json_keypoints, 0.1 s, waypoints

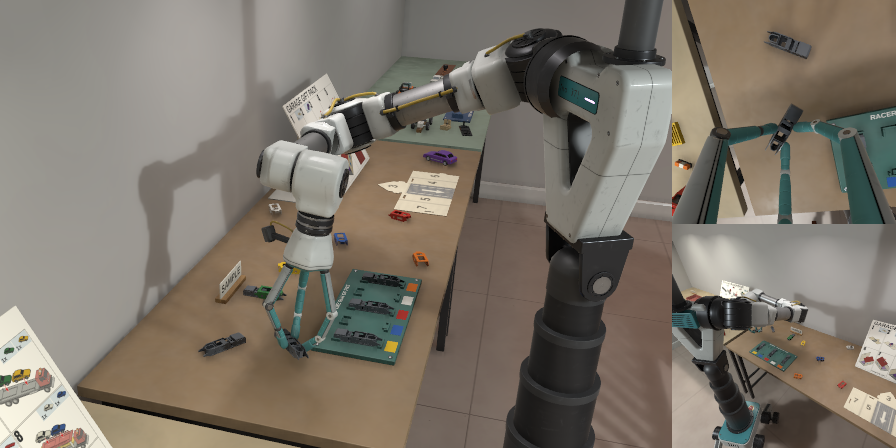R 492 -38 68, 16 5 -99, -93 -33 -16, 27, tips 0 -17 200, 18 12 199, -17 12 199. Base. Camera 640 972 746, -19 -89 -41, -98 19 3
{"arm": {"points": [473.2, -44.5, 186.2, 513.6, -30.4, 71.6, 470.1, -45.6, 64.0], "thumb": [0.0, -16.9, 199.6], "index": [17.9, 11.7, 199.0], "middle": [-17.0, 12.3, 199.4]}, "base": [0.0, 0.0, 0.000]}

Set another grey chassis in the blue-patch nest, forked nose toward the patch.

{"arm": {"points": [372.1, -113.3, 201.9, 419.0, -92.5, 92.3, 396.4, -113.5, 83.3], "thumb": [0.0, -4.3, 195.9], "index": [14.7, 3.1, 197.1], "middle": [-14.2, 3.9, 197.8]}, "base": [0.1, -0.2, 0.001]}
